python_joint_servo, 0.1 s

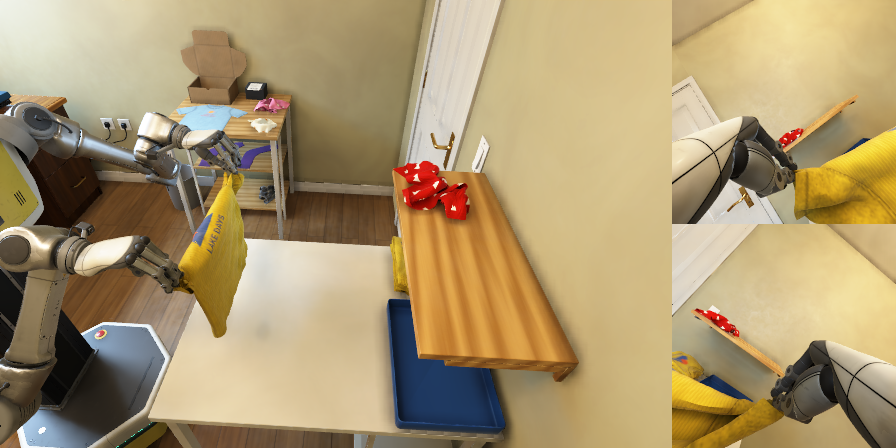R joints 34 28 -22 135 -5 -88 40, 638 -203 1169, 67 0 -74, 74 0 67, 0, tips 17 43 134, 26 54 136, 5 53 136, -11 51 131. L joints 33 36 -22 134 6 -76 41, 648 193 1162, 66 -12 -74, -73 13 -67, 0, tips 18 -47 133, 27 -57 136, 5 -43 131, -11 -51 131. Torso joints 741. Base. Camera 946 -632 1697, -1 76 -65, 100 4 4
right.servo_j([0.602, 0.492, -0.382, 2.360, -0.090, -1.534, 0.701])
right.gripper.move(0.000)
right.move_thumb(0.017, 0.043, 0.134)
right.move_index(0.026, 0.054, 0.136)
right.move_middle(0.005, 0.053, 0.136)
right.move_ring(-0.011, 0.051, 0.131)
left.servo_j([0.572, 0.621, -0.376, 2.347, 0.108, -1.332, 0.724])
left.gripper.move(0.000)
left.move_thumb(0.018, -0.047, 0.133)
left.move_index(0.027, -0.057, 0.136)
left.move_middle(0.005, -0.043, 0.131)
left.move_ring(-0.011, -0.051, 0.131)
torso.move(0.741)
base.move(0.000, 0.000, 0.000)

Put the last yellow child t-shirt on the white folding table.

right.servo_j([0.545, 0.492, -0.403, 2.386, -0.129, -1.512, 0.702])
right.move_thumb(0.023, 0.083, 0.112)
right.move_index(0.018, 0.030, 0.122)
right.move_middle(0.006, 0.041, 0.128)
left.servo_j([0.512, 0.623, -0.395, 2.375, 0.067, -1.308, 0.734])
left.move_thumb(0.023, -0.082, 0.113)
left.move_index(0.018, -0.029, 0.123)
left.move_middle(0.005, -0.040, 0.128)
left.move_ring(-0.011, -0.052, 0.131)
